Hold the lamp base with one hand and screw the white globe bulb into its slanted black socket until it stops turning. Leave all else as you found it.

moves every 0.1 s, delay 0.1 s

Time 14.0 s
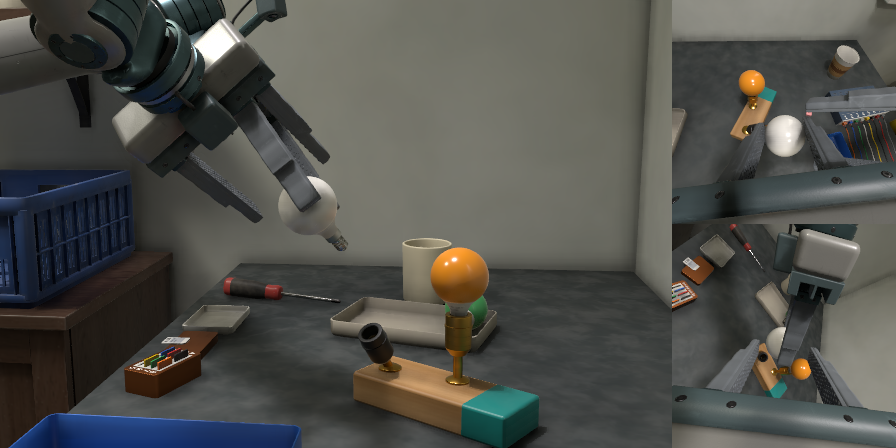C510 R487528443547556569576435501076e435445328 L495535447555574461473472408058e414484546

R512519518502501502500
R510516516
R509512514501501501500
R506508511
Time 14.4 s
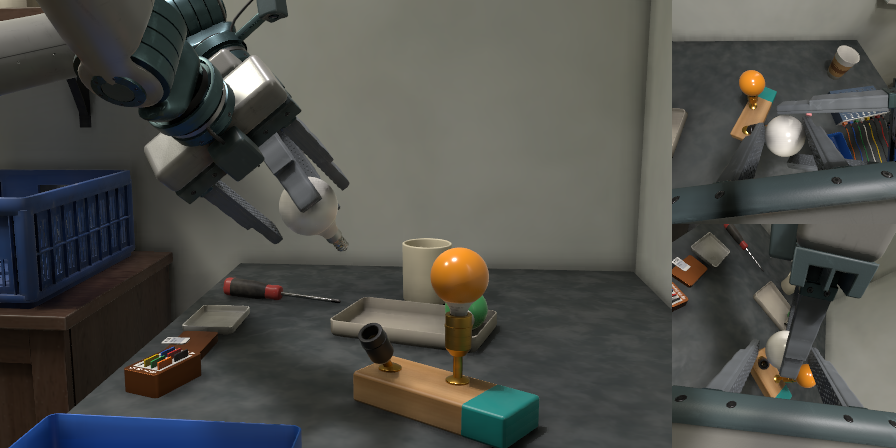C510 R492535449546556569578437499076e440452333 L495535447554574461473472408058e414484546

R504505507
R502502503
hold
hold
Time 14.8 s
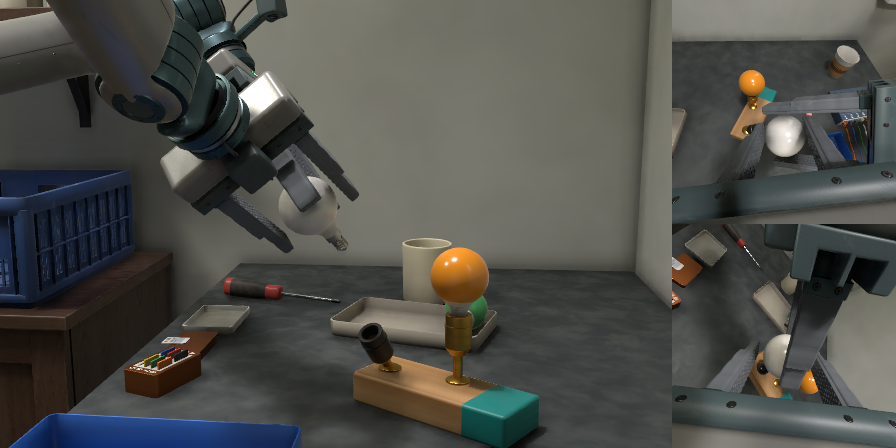C510 R494538453546556569578438498076e442455337 L495535447555574461473472408058e414484546

R499499499501500500476
hold
hold
R498499499
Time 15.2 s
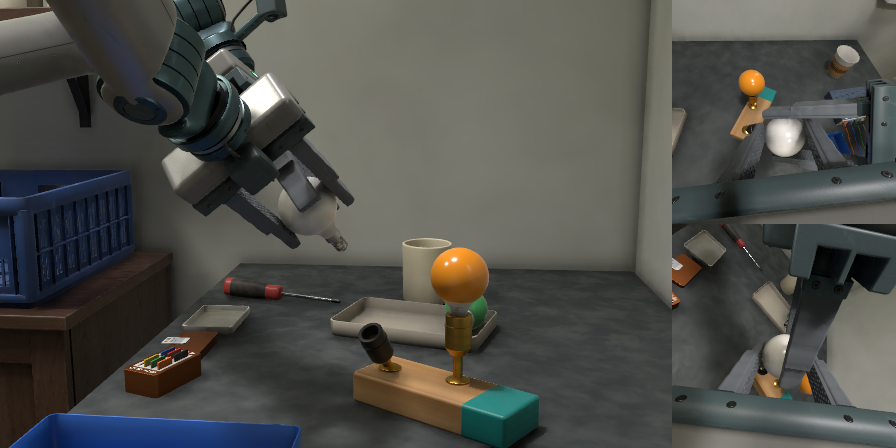C510 R494538453546555569578438498059e442455336 L495535447554575461473472408058e414484546

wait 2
R498499499500500500490
hold
L500498499500500500522
hold
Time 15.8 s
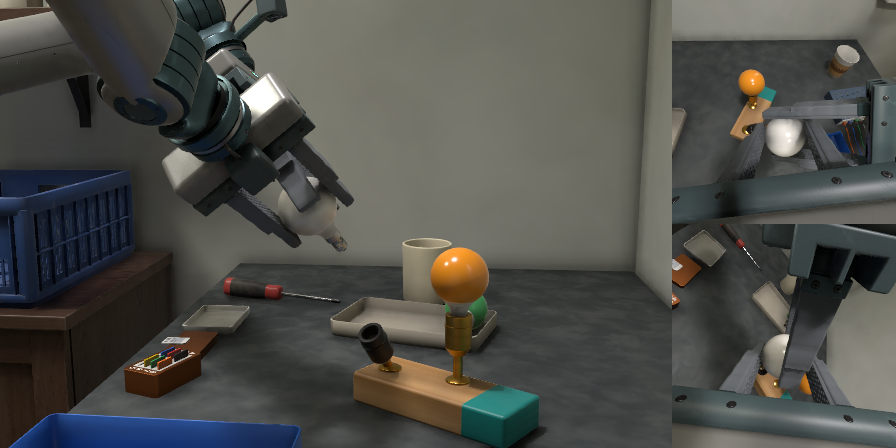C510 R494538453546555569578438498059e442455336 L495535447554575461473472408058e414484546

L499499499
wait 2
L498498500
L497496501
L493491503
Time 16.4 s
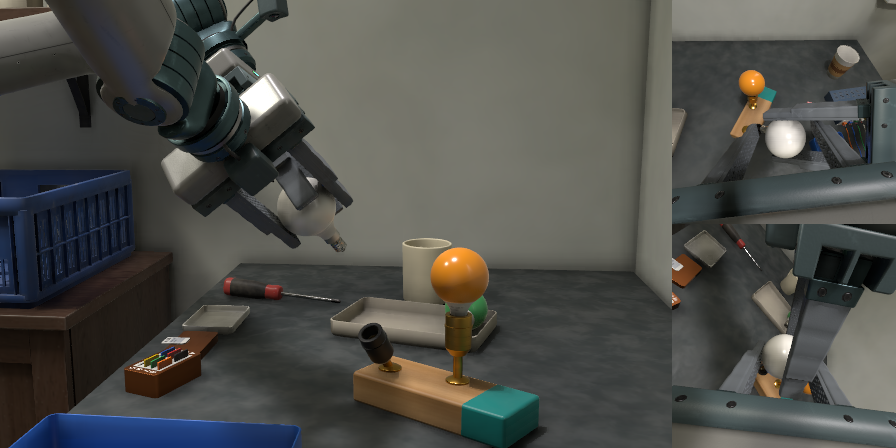C510 R494538453546555569578438498058e442455336 L495535447554575461473472408080e414484546

L488486506
L485482510500501499500
R499499498500499500500 L484483514501502498503
R500502496500498501500 L490495516502504497500
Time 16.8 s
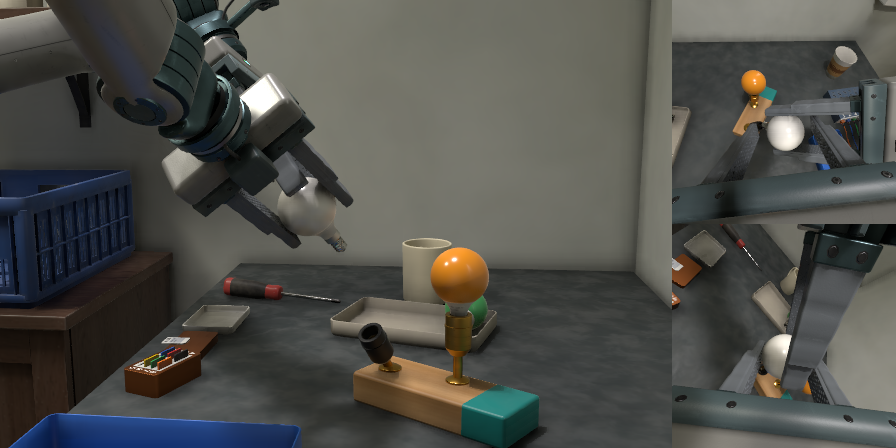C510 R494538453546555569578438498058e442455336 L492531450554574461473472408080e410483548

R501506493500496502500 L497510517504507496505
R504514488500492505500 L507530517505510494500e490519511
R507520484500489507500 L514543517506513492504e493522509
R508524483500487508500 L517551517506514492500
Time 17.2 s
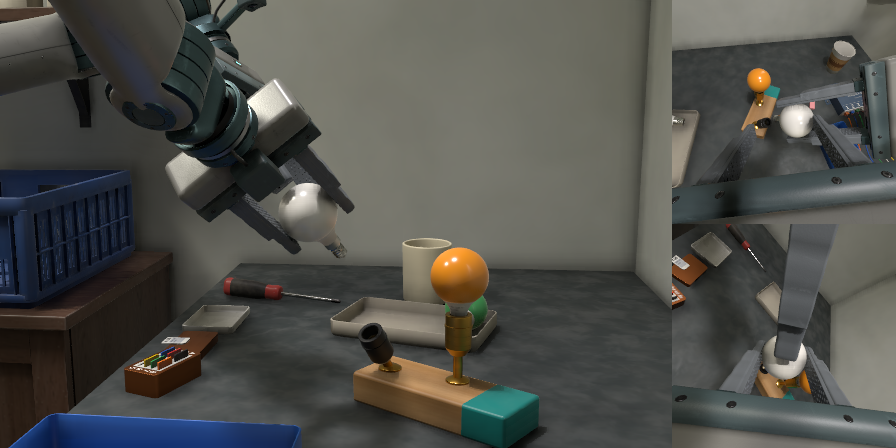C510 R495540451541557571580440502058e443456334 L490533456555573460465477409089e405487553

R508523487500487508500 L518556518507514492504
R507521493500489507500 L518558517507514492500
R505520499500492506500 L519557517507513491505
R504517501500495504500 L517550516506512491500e503520500
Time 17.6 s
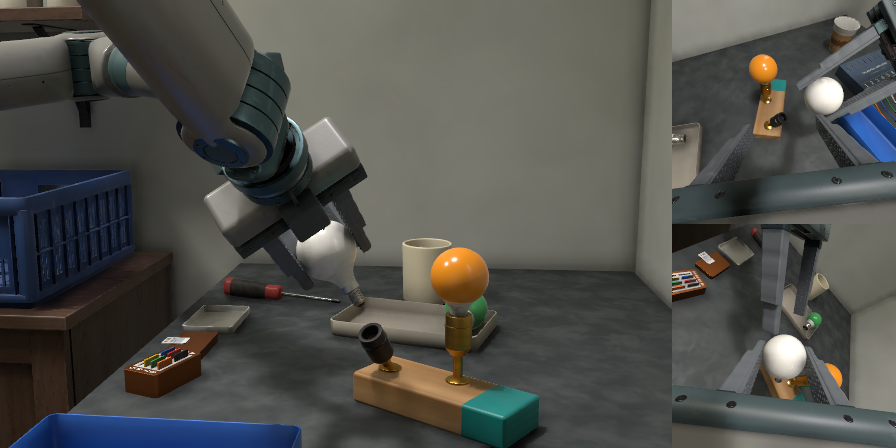C510 R498549446524560576584448514058e445461334 L497552462555571455447487416097e403496555

R503511502500497502500 L515543514505511492500
L510531510504508494500
L507520507503505496500
R500499499 L503510503
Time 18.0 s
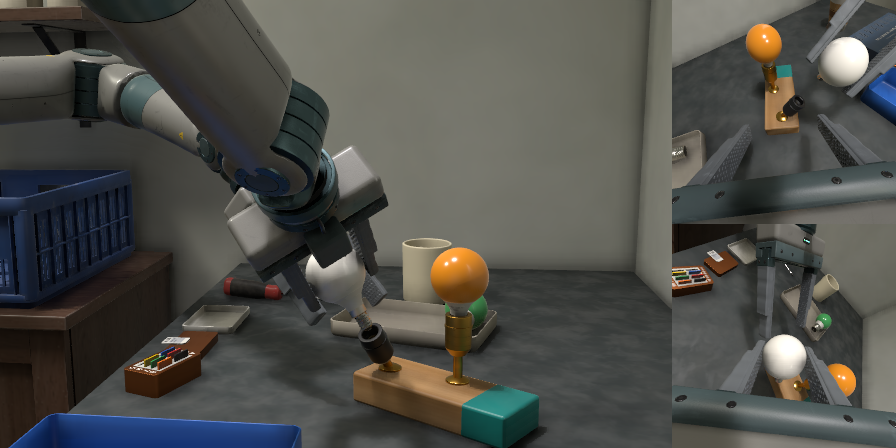C510 R499554447518561577585451519058e447465336 L503568467555568452435498424102e404502555

L501503500501501499500
hold
L499499499
hold
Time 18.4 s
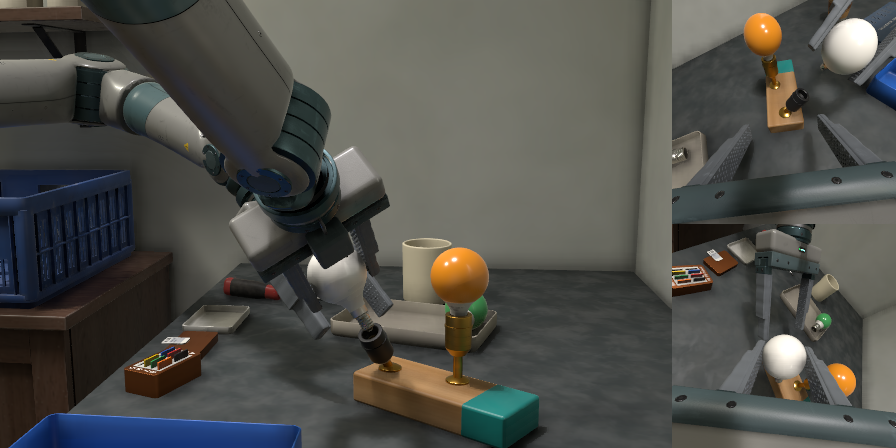C510 R500554447518561577585451519058e447465337 L504571468555568452434500425102e404504555

L499500499
R498498500502498500500 L501503497
R498498500505497501500 L504507495
R498498501510494502500 L508515491
R498498501514492502500e514544475 L512522487
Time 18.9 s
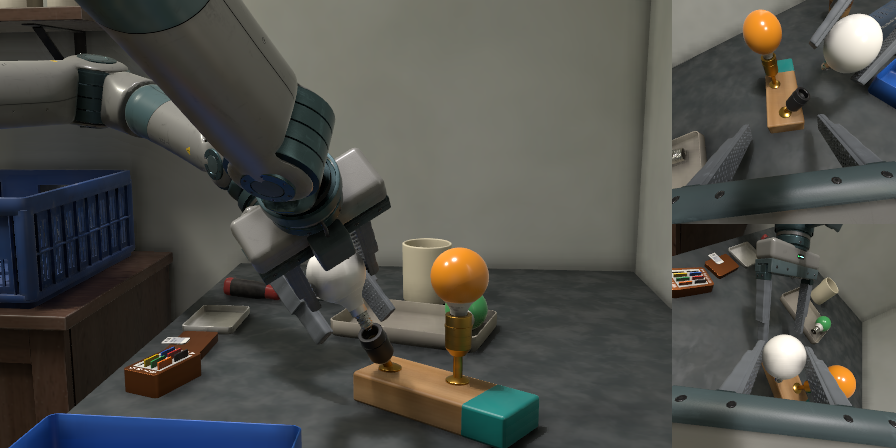C510 R499554448516558580585451519058e448467335 L505573468555568451434500425102e405504555

R498497501518491502500 L514526485
R497496501520490503500 L514525485
R497496501520490503500 L512522487
R497495501520490503500e507557489 L511517488
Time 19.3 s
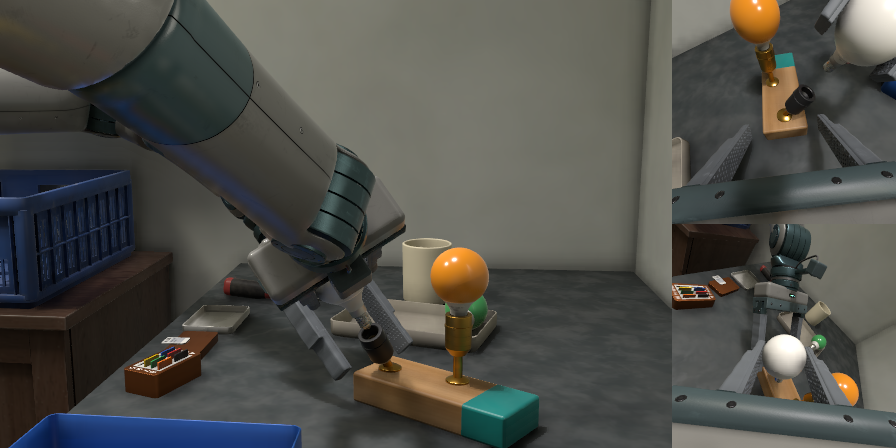C510 R499553449505541591584450519058e452483326 L510582463555568451434500425102e412508550

R497495500520490503500e505553496 L508512491
R497496500519490502500e504551502 L505507494500500500460
R498497499515492502500 L503503496500500500460
R498497499511495501500 L501500497500500500464
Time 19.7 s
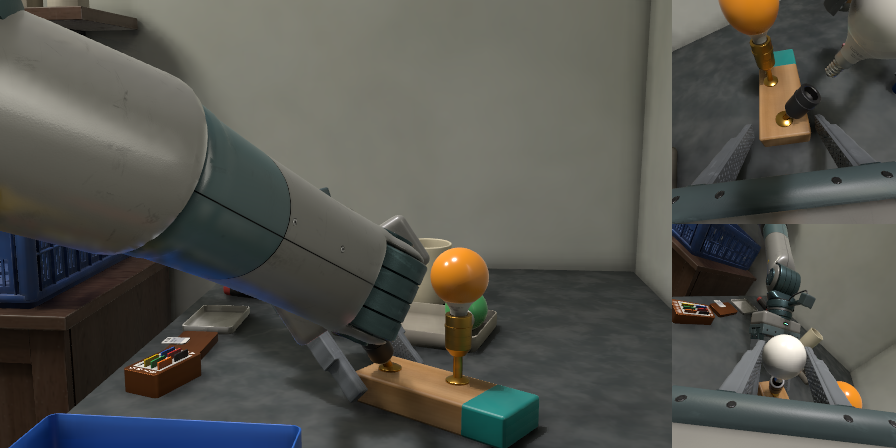C510 R498552449492519598584448517058e454502323 L513586460555568451434500425079e417510547

hold
hold
hold
hold
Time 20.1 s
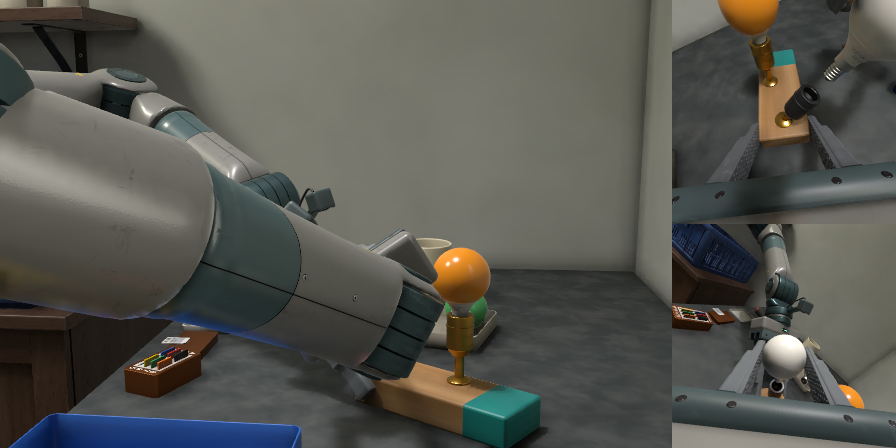C510 R498552449489512599584448516058e454509323 L513586460555568451434500425072e417510546

hold
R499500500
R500502501500499501500
R501503502
R502504502
R502504502
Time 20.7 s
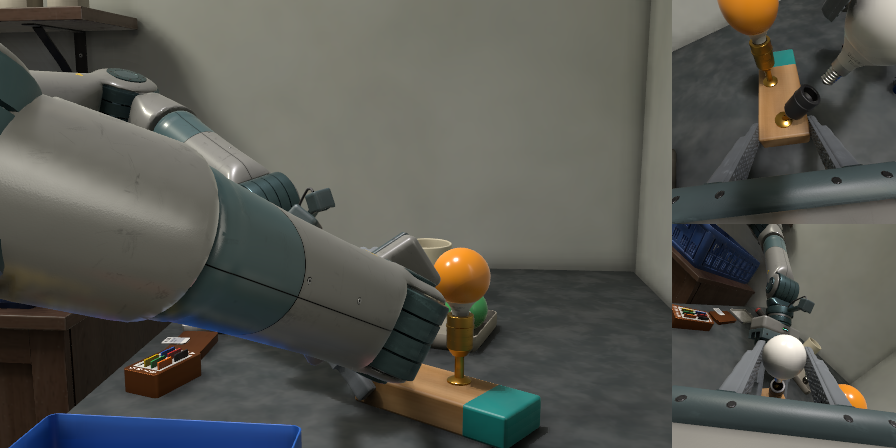C510 R499553450488512598584449517058e455510325 L513586460555568451434500425072e417510546

R502504502
R502504502501500501500
R502504502
R501504502
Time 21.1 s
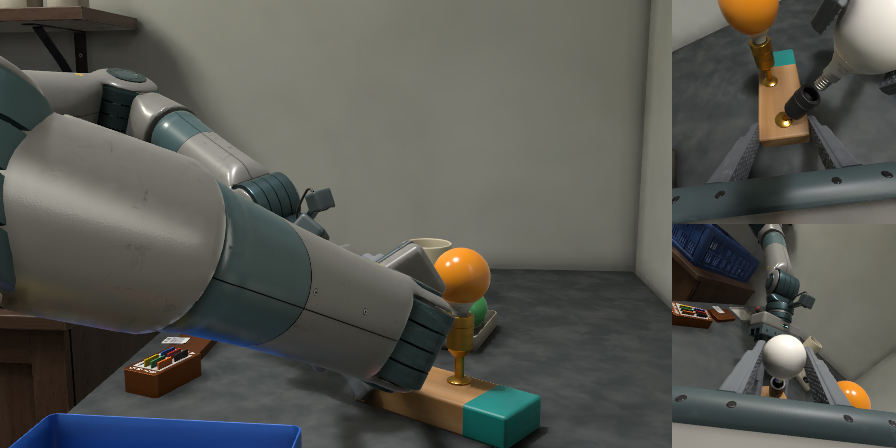C510 R500555451487512598584449517058e455512327 L513586460555568451434500425072e417510546

R502504502
R501504502
R501504502
R502504501
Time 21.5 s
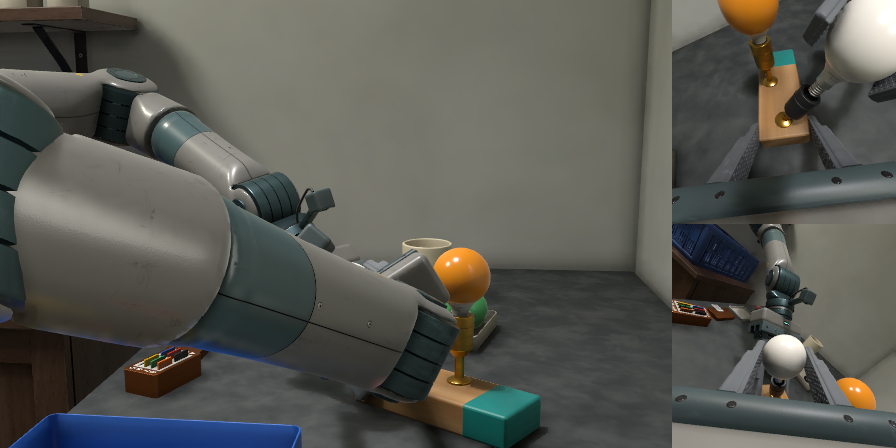C510 R501557452487512599585449517058e455514329 L513586460555568451434500425072e417510546

R502504501
R501504502
R501504502
R501504502
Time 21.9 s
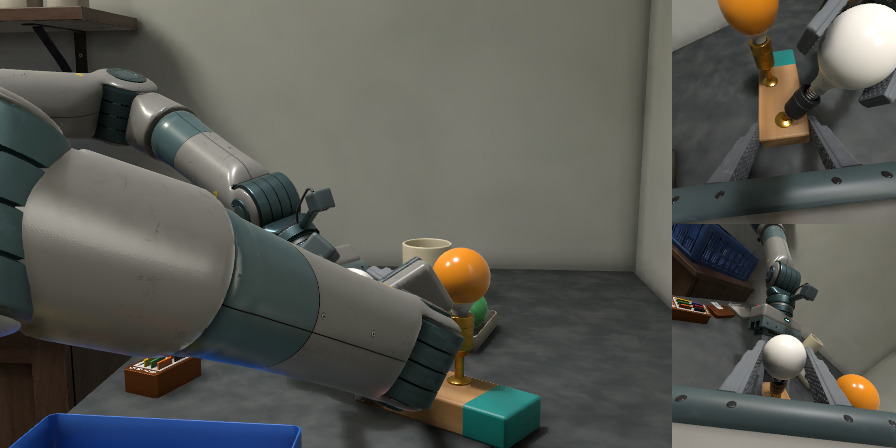C510 R501559453487512599585449517058e455515330 L513586460555568451434500425072e417510546

R501503501
R501502501
R500502500
hold
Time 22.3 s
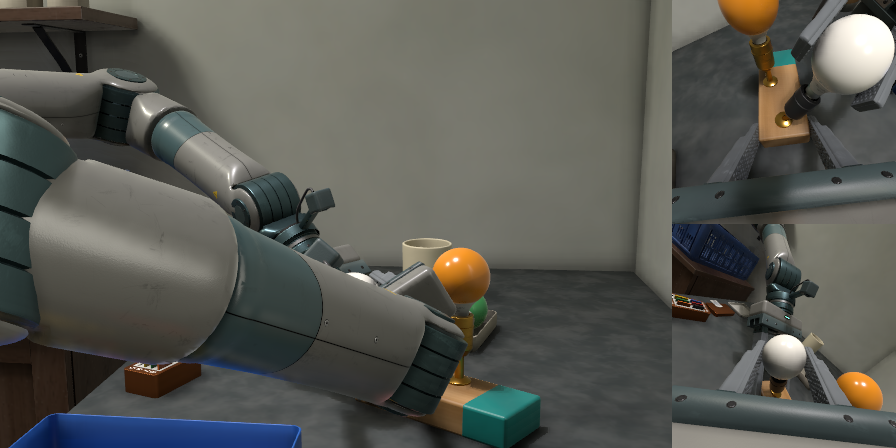C510 R502560453487512599585450517058e455517332 L513586460554568451434500425072e417510546

hold
R500501500499504501500
R501501500499509502500
R503502500497515504500
R503502500496518506500
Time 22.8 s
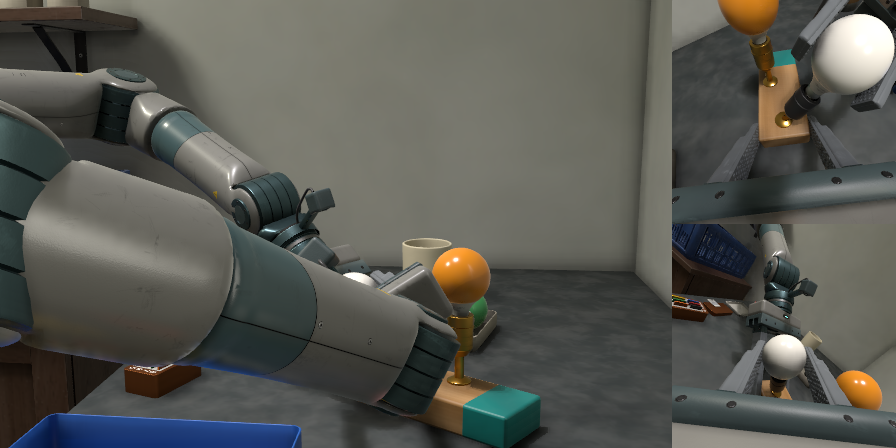C510 R502560453491512599586451513059e455517330 L513586460555568451434500425072e417510546

R503502499494520507500
R503502499494520507500
R503503498493519508500
R502503498492519509500
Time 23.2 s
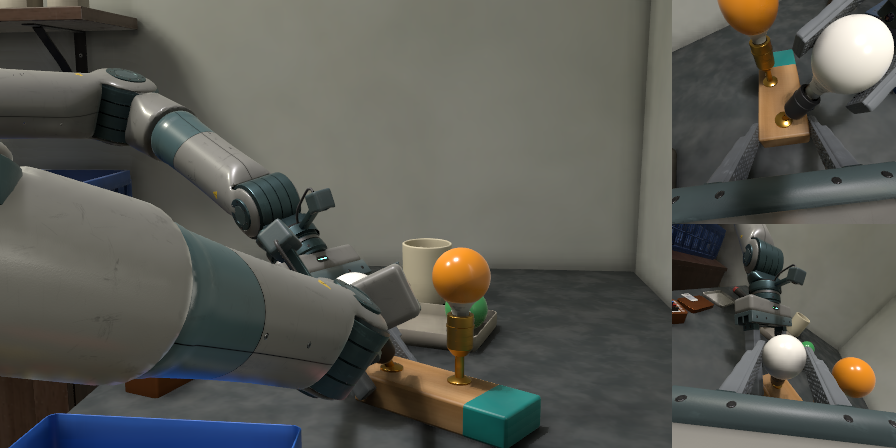C510 R504560453513518597590457495059e453517320 L514586460555568451434500425072e417510546

R502503498491518509500
R502503498491518510500e500499499
R502503498491517511500
R501503498491517511500
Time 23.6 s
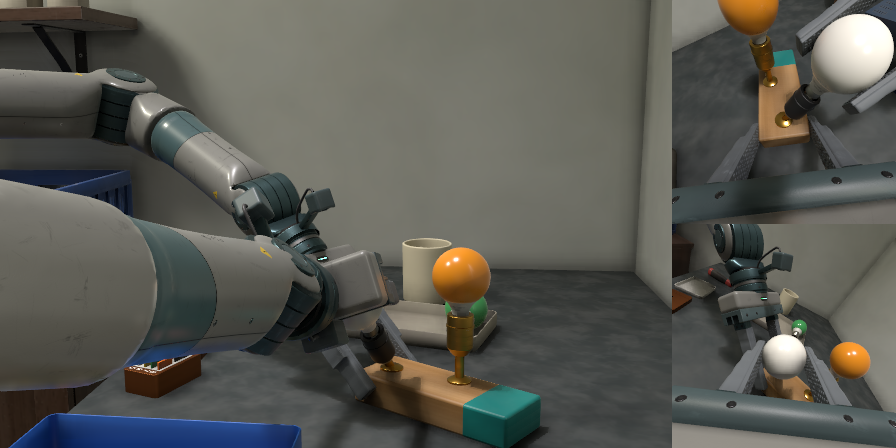C510 R505561453533530590591466478059e452519316 L514586460555568451434500425072e417510546

R501503498491517512500
R501503497491516513500
R500503497491516513500
R500503497491515514500
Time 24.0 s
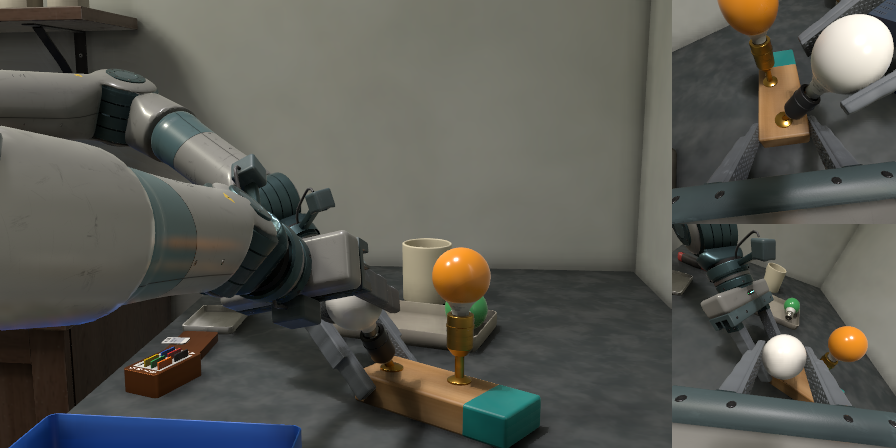C510 R506562452545545577589475463059e453513320 L514586460554568451434499425072e417511546

R500503497491515514500
R500503497491515515500e504477528
R499503497491514515500
R499503497491513516500
